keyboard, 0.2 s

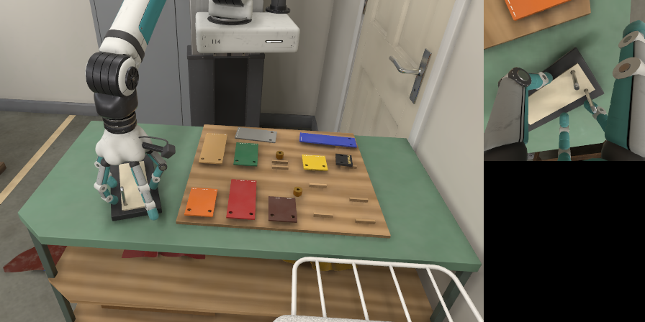R -218 504 612, -1 100 1, -96 -1 -29, 73, tips 0 -45 146, 112 -36 130, 26 36 147, -26 36 147, -112 -36 130. Base. Camera 540, 2 57 82, 100 -3 0

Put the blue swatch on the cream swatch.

> r2
